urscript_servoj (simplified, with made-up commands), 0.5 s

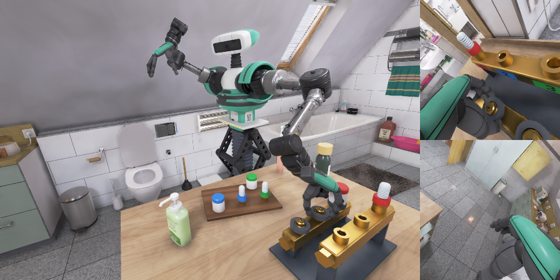R joints 121 18 -78 92 -96 100 -108, 430 32 1396, 0 0 -100, 100 0 0, 96, tips 15 -12 123, 21 106 124, 4 106 125, -13 107 122, -28 104 102. L joints 62 93 -85 75 70 -93 135, 225 710 1004, 1 0 -100, 86 -51 1, 41, tips 15 -18 124, 24 -75 125, 6 -75 125, -10 -40 64, -21 -39 57. Torso joints 397. Base. Camera 678 972 1393, -41 -85 -34, -89 46 -7
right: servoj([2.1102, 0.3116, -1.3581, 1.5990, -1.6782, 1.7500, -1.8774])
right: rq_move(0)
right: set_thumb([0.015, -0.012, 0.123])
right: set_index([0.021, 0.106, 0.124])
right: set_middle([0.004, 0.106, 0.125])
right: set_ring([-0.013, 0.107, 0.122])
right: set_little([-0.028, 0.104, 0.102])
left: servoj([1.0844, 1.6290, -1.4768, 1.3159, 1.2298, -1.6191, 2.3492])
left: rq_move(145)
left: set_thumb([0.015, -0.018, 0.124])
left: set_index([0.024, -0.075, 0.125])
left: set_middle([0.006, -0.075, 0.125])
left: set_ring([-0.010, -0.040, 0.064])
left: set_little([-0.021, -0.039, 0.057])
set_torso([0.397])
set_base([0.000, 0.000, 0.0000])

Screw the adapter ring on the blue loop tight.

right: servoj([2.1103, 0.3102, -1.3584, 1.5981, -1.6784, 1.7500, -1.8771])
left: servoj([1.0814, 1.9021, -1.5860, 1.6848, 0.9708, -1.1267, 1.8409])
left: rq_move(184)
left: set_thumb([0.015, -0.027, 0.123])
left: set_index([0.024, -0.069, 0.125])
left: set_middle([0.007, -0.070, 0.124])
left: set_ring([-0.010, -0.040, 0.059])
left: set_little([-0.021, -0.039, 0.054])
set_base([0.000, 0.000, 0.0001])
